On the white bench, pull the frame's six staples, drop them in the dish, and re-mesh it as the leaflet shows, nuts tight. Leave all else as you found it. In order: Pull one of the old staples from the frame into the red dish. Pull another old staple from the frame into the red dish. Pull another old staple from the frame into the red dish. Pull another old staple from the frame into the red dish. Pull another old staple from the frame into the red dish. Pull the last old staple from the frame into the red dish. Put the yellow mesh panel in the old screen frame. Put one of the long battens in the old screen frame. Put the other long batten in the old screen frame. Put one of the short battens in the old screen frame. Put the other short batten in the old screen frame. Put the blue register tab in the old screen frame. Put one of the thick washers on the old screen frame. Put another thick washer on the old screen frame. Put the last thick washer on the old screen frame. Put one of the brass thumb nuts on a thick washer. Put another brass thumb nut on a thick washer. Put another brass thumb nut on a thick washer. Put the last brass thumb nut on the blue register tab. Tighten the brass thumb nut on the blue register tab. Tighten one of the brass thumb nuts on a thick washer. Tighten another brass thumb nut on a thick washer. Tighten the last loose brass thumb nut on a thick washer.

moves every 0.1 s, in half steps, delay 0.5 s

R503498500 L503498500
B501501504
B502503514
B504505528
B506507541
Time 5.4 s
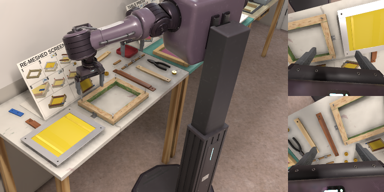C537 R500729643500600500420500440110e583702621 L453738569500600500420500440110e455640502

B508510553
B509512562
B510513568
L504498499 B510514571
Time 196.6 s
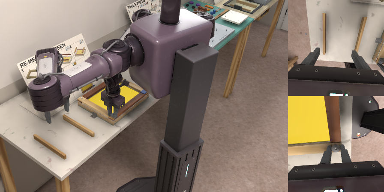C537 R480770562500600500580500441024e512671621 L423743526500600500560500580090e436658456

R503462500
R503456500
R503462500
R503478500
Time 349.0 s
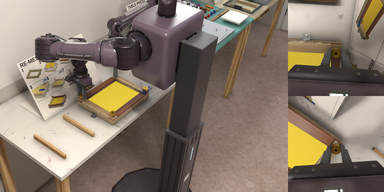C537 R478767647500600500512500599025e537665677 L438768593500600500436500577025e421662531

R503498497500606500500 L496498501501604501500e503488511
R503498497500604500500 L497498503501606501500
R503498497500604500500e503512497 L496498504501606501500e503496506
R503498497500604500500e496498499 L496498504501604501500e501502501
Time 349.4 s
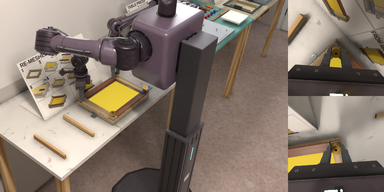C537 R478767647500600500580500560025e539669677 L439768593501600499511501599025e421656534

R503498497500604500500e494496500 L497498506503604500500e499504501
R503498497500604500500e496502499 L499498504503604500500e499506501
R501498499500604500500e497496500 L499498504503604500500e501502501
R501498499500604500500 L500498506501604499500e500500503
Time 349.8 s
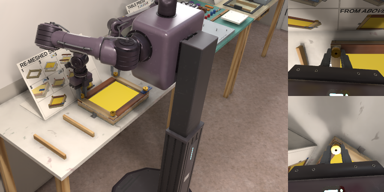C537 R478767647500600500599500483025e540673677 L438768593500600499580500560025e421654536

R501498499500604500500e497500500 L500498506501604499500e500500506
R501496499500606500500e494496500 L501498504503604500500e500506500
R501496499500606500500 L501498504503604500500
R501496499500604500500 L503496506501604499500
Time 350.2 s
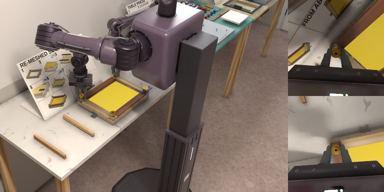C537 R478768647500600500556500417025e540672677 L438768593500600499599500484025e421654536

R501496499500604500500e503514497 L504496504500606500500
R501496499500598500500 L503496503500598500500
R501496499501560501500 L503496503501560499500
R501496499501520501500
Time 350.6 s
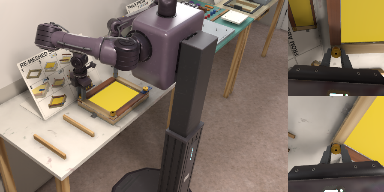C537 R478768647501600500479500402025e540673677 L438768593500600500557500418025e421653536

hold
R501496499500500500500 L504496501500500500500
hold
hold
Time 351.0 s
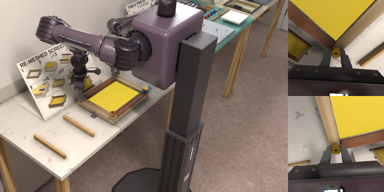C537 R478768647500600500424500435025e541676676 L438768593500600500494500400025e423648540

R501496499500500500510 L504496501500500500510
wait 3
R503500500
hold
R501500499500492500500 L501500499500492500500
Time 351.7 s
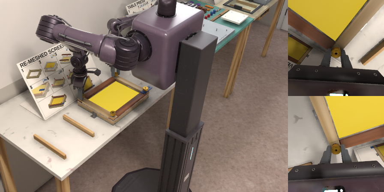C537 R478768647500600500423500437025e541676676 L438768593500600500493500400025e423648540

R503498497500456500500 L501500499500454500500
R501498499500416500500e486472503 L500500497500416500500
R501498499500398500500e482460504 L499498496501398501500
R500498497500396500500 L500498497501396501500
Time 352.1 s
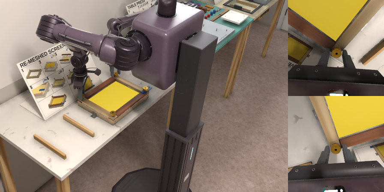C537 R478767647500600500423500437035e541676676 L438767593500600500493500400035e423647540

R503498497500396500500 L503500497500396500500
R501498499501396501500e489480500 L501500499500396500500
R503500500500396500500 L501498499500396500500
R501498499500396500500 L501498499500396500500
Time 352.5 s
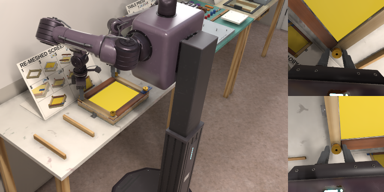C537 R478767647500600500457500410035e540671677 L438767594500600500536500407035e422652537

R501498499500396500500 L501500499500398500500
R501498499500396500500 L501500499500396500500
R501498499500396500500 L501498499501396501500
R501498499500396500500 L501498499501398501500
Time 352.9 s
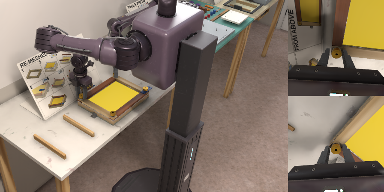C537 R478767647500600500536500407035e538667677 L438768594500600500592500461035e421659533

R501498499501396501500e486478497 L503498497500396500500e503520497
R501498499500396500500 L501500499500396500500
R501498499500394500500 L501500499500396500500
R501498499499396501500e483476495 L501498499500396500500
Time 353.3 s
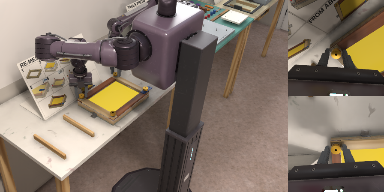C537 R478767647500600500592500461035e536664677 L438768594500600500592500540035e421665530

R501498499500396500500 L501498499500396500500
R501498499500396500500 L501500499500396500500e501502504
R503498497500396500500e490488496 L500498497500396500500
R501498499499396501500e500504500 L501498499500398500500e501504504
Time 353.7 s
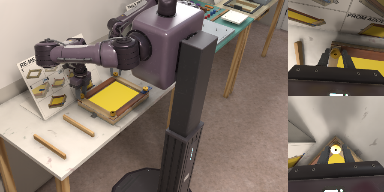C537 R478767647500600500592500539035e534659677 L438768593500600500536500593035e421670527

R503500500500396500500 L503500497500396500500e500496506
R503500500500396500500e496502499 L503498500500396500500
R501498499500396500500e500506500 L501498499500396500500e500498506
R501498499500396500500e501508501 L500500497500396500500
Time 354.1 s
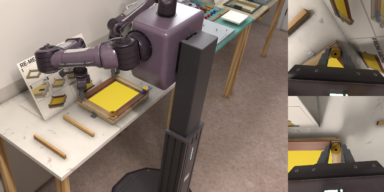C537 R478767647500600500535500594035e531654675 L438768593500600500457500590035e421672527

R501498499500396500500 L501498499500396500500e500498503
R501500499500396500500e497502500 L501498499500396500500e500494506
R500498497500396500500 L501498499500396500500
R504500499500402500500 L501500499500404500500
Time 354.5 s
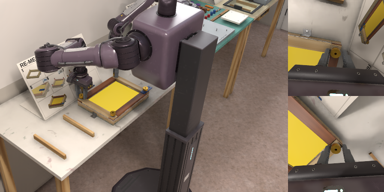C537 R478767647500600500457500590035e531654676 L438768594500600500405500532035e421672527

R501498499500440500500 L501498499500440500500
R501498499500480500500
R501498499
R501498499500500500465 L501500499500500500465
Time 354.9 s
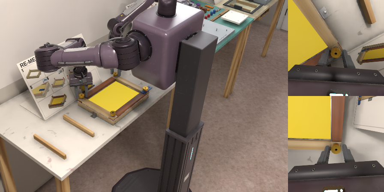C537 R478767647500600500405500532035e531654675 L438768593500600500411500454035e421673527

hold
hold
hold
hold
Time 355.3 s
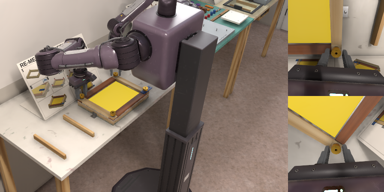C537 R478767647500600500400500495035e530652675 L438767593500600500433500425035e422675526

hold
R503498500500508500500 L503498500500508500500
R503498500500546500500 L503498500500546500500e497486506
R501498499500584500500 L503498500501584499500
R501500499500600500500 L501498499500602500500
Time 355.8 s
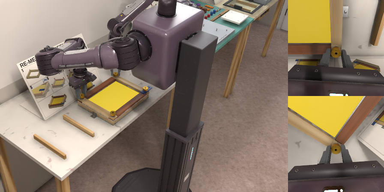C537 R478767647500600500400500495027e530652675 L438768593500600500434500425026e422675526

R501498499500604500500 L501498499500604500500e496474510
R501498499500606500500 L501498499500604500500
R501498499500606500500 L500498497500604500500
R501498499500604500500 L500498497500604500500
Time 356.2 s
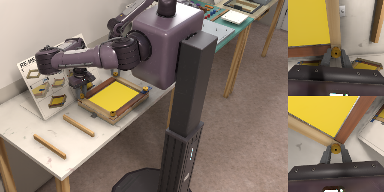C537 R478767647500600500402500519026e531654676 L438768593500600500417500444025e421672527

R501498499500604500500 L499498499500606500500e499476513
R501498499500604500500 L499498499500606500500
R501498499500604500500 L499496499500604500500
R501498499500604500500e504516499 L497496500500604500500e500470517
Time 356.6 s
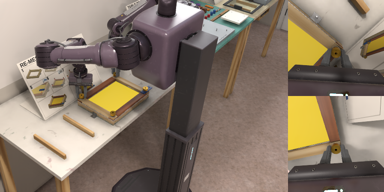C537 R478767647500600500446500584025e534660677 L438768594500600500402500520025e421667529

R501498499500606500500 L497496500501604501500
R501498499500606500500 L496496501501604501500
R501498499500604500500 L496496501501604501500e502472518
R501498499500604500500 L496496501501604501500
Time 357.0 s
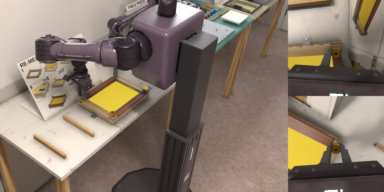C537 R478767647500600500523500597025e537666677 L439768593500600500447501585025e421663531

R501498499500604500500 L497496503501606501500e504482516
R501498499500604500500 L497496503501606501500e501488507
R501498499500606500500e499508499 L496496504503604500500e501502501
R501498499500606500500e494496500 L497496506503604500500e501504499
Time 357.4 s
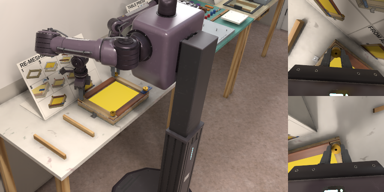C537 R478767647500600500586500551025e539670677 L439768593500600499524501597025e421656535

R501498499500604500500 L499496504503604500500e501506501
R501498499500604500500e496500499 L499496504503604500500
R501498499500604500500e494494500 L500496506503606500500e500498506
R501498499500606500500 L500496506501606501500e500510500
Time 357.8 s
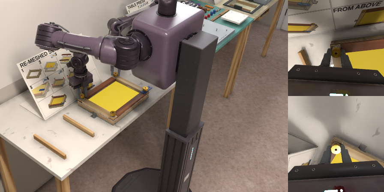C537 R478767647500600500596500473025e540673677 L438768593500600499587500549025e421654536

R501498499500606500500e496500499 L501496504501604499500e501504501
R501498499500606500500e497498500 L501496504501604499500e500500503
R501498499500608500500 L501496504500606500500e500500503
R504498499500608500500 L503496503500606500500
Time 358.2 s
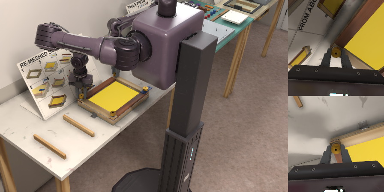C537 R478767647500600500547500412025e540672677 L438768593500600499596500471025e421653536

R503498497500600500500 L503496503501598499500
R501498499500560500500e500506497 L503496503501560499500
R501500499501520501500 L504496501500520500500
R501500499501504501500
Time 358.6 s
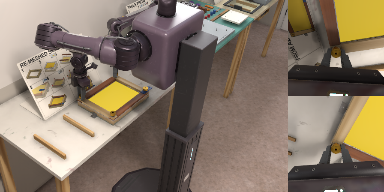C537 R478767647500600500470500405028e540673677 L438768593500600500545500411025e421654536

hold
R501500499500502500510 L504496501500500500510
R501500499500502500508
hold
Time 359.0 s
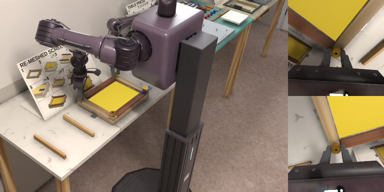C537 R478767647501600500423500436027e541675676 L438768593500600500490500400025e422650538

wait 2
L501498499500498500500
R501498499500492500500 L500498497500492500500
R501498499500456500500 L500498497500454500500
R501498499500416500500 L500500497500414500500
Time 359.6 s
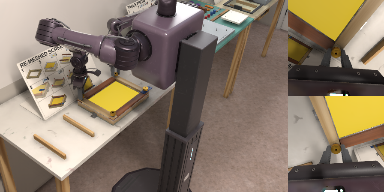C537 R478767647500600500422501437027e541675676 L438768593500600500489500401029e422650538

R501498499500398500500e489478503 L501500496500398500500
R501498499500396500500 L501498499501396501500
R501496499500396500500 L501498499501394501500
R503498497500396500500 L503500497500394500500
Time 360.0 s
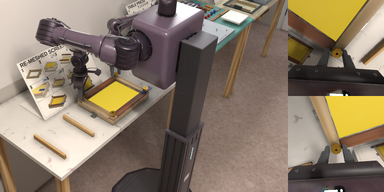C537 R478767647500600500427500432035e541675676 L438767594500600500497500400035e422651537

R501500499500396500500 L501500499500396500500e500522494
R500498500500396500500 L501500499500396500500
R501498499500396500500e489480500 L501498499500394500500
R501498499500394500500 L501498496500394500500
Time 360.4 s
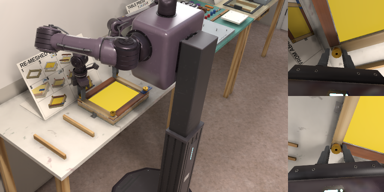C537 R478767647500600500495500400035e539671677 L438767594500600500568500427035e421658533

R501498499500394500500 L501498499500394500500
R503498497500396500500e487476499 L501500499500394500500
R501498499501396501500 L501500499500396500500
R501498499500396500500 L501498499500396500500
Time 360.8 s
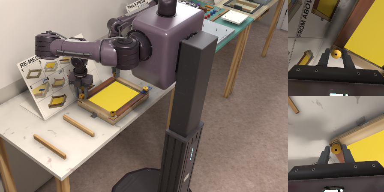C537 R478767647500600500568500427035e538667677 L438768593500600500600500499035e420663531

R501498499500396500500 L501498499500396500500
R501498499500396500500e484476496 L501500499499394501500e503512503
R503500497500396500500 L501500499499394501500e500496508
R501498499499396501500 L501498499500396500500
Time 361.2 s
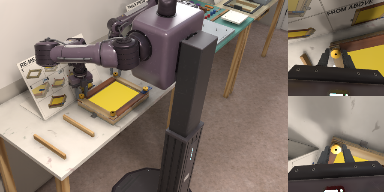C537 R478767647500600500600500500035e535662677 L438768593500600500569500572035e421669528

R501498499499396501500 L501498499500396500500e500502500
R501498499500396500500e490490496 L501500499500394500500e500498506
R501498499500396500500 L501498499500394500500e501502504
R501500499500396500500e496502499 L501498499500394500500e500498503
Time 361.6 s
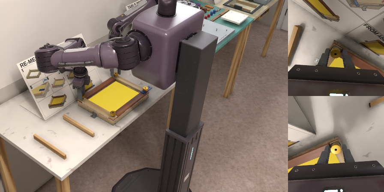C537 R478767647500600500570500572035e533657676 L438768593500600500495500600035e421672527

R501498499501394501500e500508500 L501498499500394500500
R503498500500396500500e501508501 L501498499500396500500e500498506
R503498500500396500500 L501498499500396500500
R501500499500396500500e496502499 L501498499500396500500e501500504
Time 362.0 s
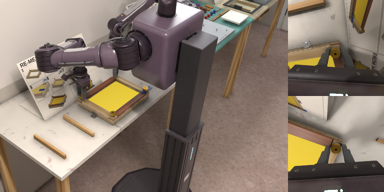C537 R478767647500600500497500600035e531654675 L438768594500600500424500565035e421672527

R500498497500396500500 L501500496500394500500e500496506
R501500499500402500500 L501500499500402500500
R501498499500440500500 L501498499500440500500
R501498499500480500500 L501498499500480500500
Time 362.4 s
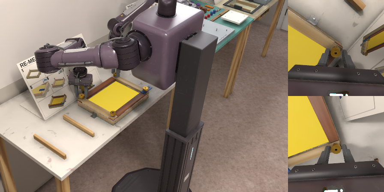C537 R478767647500600500425500567035e531654676 L438767593500600500400500490035e421672526

hold
R503498500500500500465 L503498500500500500465
hold
hold
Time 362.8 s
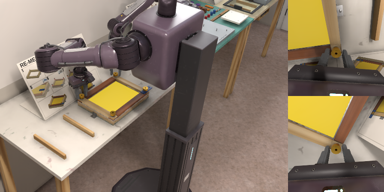C537 R478767647500600500400500499035e530652675 L438768594500600500433500426035e421673526

hold
hold
hold
R503500497500508500500 L503498500500508500500
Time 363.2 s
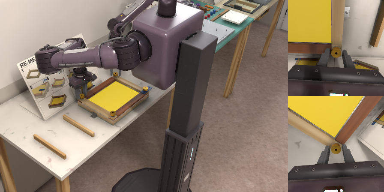C537 R478767647500600500400500495035e530652675 L438767593500600500436500423035e421673526

R503500497500544500500 L503498500500544500500
R501500499500582500500 L503498500500582500500e497480509
R501500501500600500500 L501500499500596500500
R503500500500604500500 L501500499500600500500
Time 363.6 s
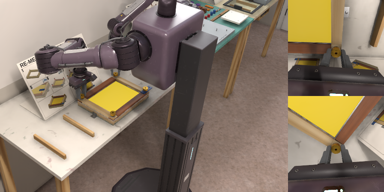C537 R478767647500600500400500495026e530652675 L438767593500600500436500423027e421673526

R503500500500602500500 L501498499500602500500e497478511
R501500499500594500500 L501498499500594500500
R501498499500560500500 L500498497500558500500
hold
